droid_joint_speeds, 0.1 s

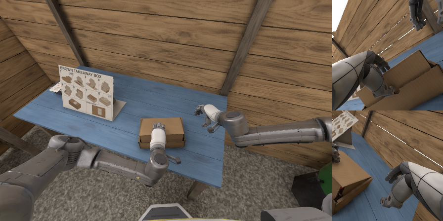R joints 49 69 -94 120 -14 -44 107, 563 -209 168, 23 15 -96, 93 25 26, 54, tips 13 16 134, 24 86 136, 7 86 135, -11 86 131. L joints 44 26 -101 107 -29 -96 112, 509 3 112, 52 0 -85, -85 1 -52, 55, tips 13 -17 134, 25 -88 136, 6 -88 135, -12 -86 131. Torso joints 869. Base. Camera 133 -6 763, 64 -3 -76, -5 -100 0

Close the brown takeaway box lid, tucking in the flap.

[0.00, 0.00, 0.00, 0.00, 0.00, 0.00, 0.00, 0.48, 0.000, 0.000, 0.000, 0.000, 0.000, 0.000, 0.000, 0.000, 0.000, 0.000, 0.000, 0.000, -0.09, -0.01, 0.04, 0.01, 0.15, 0.10, -0.01, 0.57, 0.000, 0.000, 0.000, 0.000, 0.000, 0.000, 0.000, 0.000, 0.000, 0.000, 0.000, 0.000, 0.001, 0.000, 0.000, 0.00]
